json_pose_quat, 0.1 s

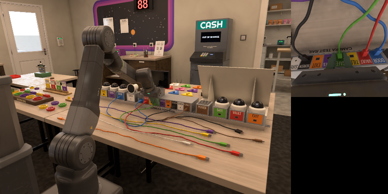R 698 34 58, 50 0 -87, 1 100 0, 23. Base. Camera -304 -561 453, 80 53 -29, 55 -84 -3
{"arm": {"position": [0.698, 0.034, 0.058], "rotation": [0.259, 0.005, 0.966, 0.000], "gripper": 0.023}, "base": [0.000, 0.000, 0.000]}

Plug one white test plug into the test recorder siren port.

{"arm": {"position": [0.697, 0.035, 0.060]}}
